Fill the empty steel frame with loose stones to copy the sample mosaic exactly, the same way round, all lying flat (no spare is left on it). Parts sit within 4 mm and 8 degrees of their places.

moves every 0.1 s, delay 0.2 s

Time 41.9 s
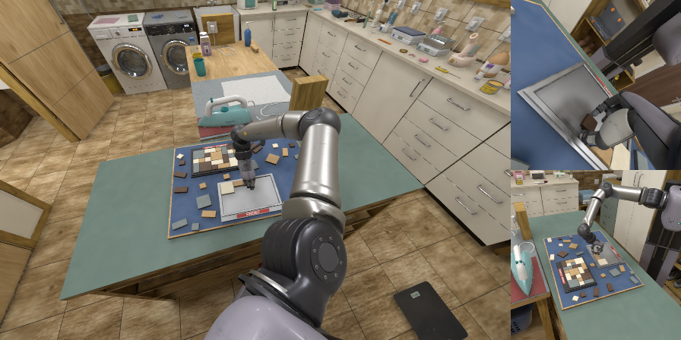C552 R495647348499600504521504402018t512518604i512561605m505537560r492534554e539566332 E443552

R497497505
R494498509
R493499512
R493499512
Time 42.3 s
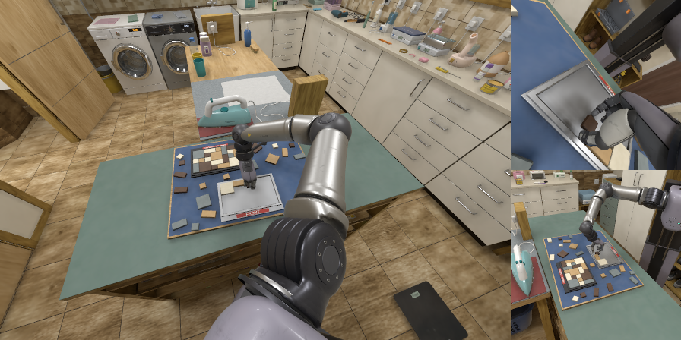C552 R494646350498599511520511403019t512518604i512562605m505536562r492534555e542567331 E443552

R494499511
R495499508
R497499505
R499499501
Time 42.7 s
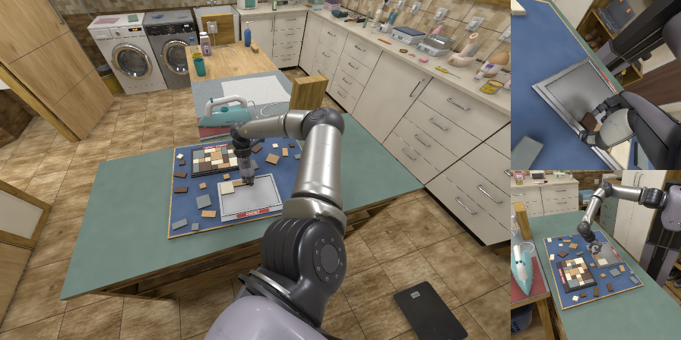C552 R493646353498599511521511403019t512518604i512563605m505537562r492534555e537565332 E443552

R500498496i500497500
R501492494
R501484493i501496500
R501481494
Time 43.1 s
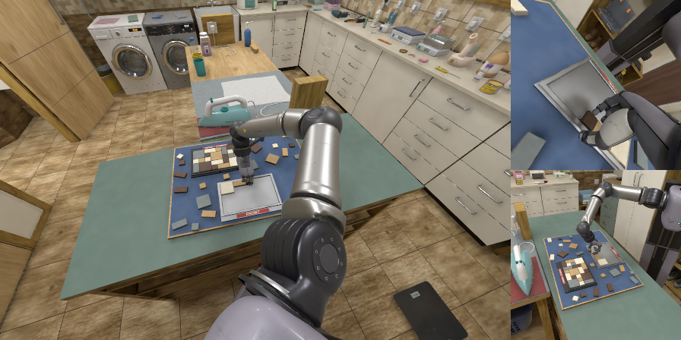C552 R493645353498599511521512403019t512518604i512563605m505537562r492534555e538565332 E443552

R501485496i500499500
Ri500501500
hold
hold
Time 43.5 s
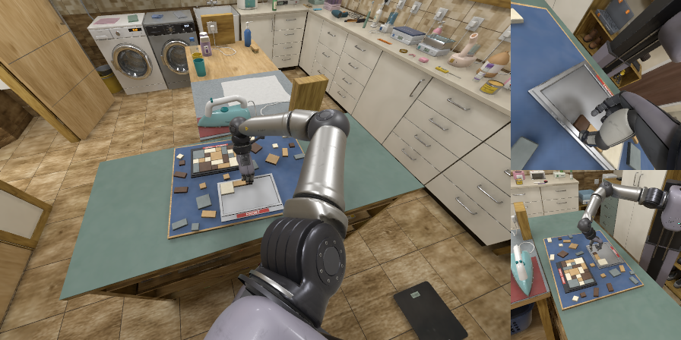C552 R493641352498599512521512403018t512518604i513561605m505537562r492534555e541566331 E443552

R499499499
hold
R504499503500496500500t501497500i500502500
R512499511499489501500
R524499524497478503500t500498500
R537500537495466504500
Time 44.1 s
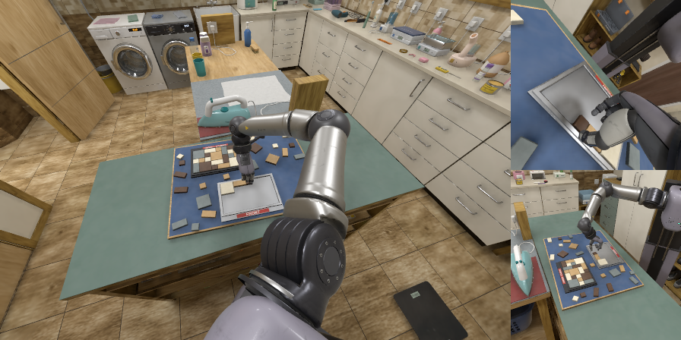C552 R494641353497599511522512403021t513516604i513563605m505537562r492534555e541566331 E443552

R546500547494457504500
R552499553493452503500
R553499555492450502500
R554499556491450501500
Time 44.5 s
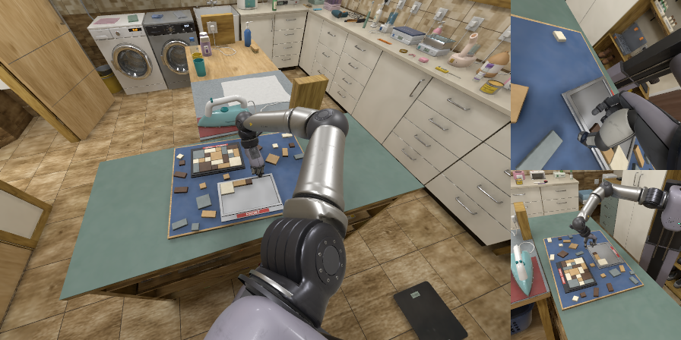C552 R504641364490599504553509416022t512515604i513564605m505537562r492534555e539565332 E443552

R553499556491450500500
R553499556491449499500
R548501551493453498500
R541505543494460497500
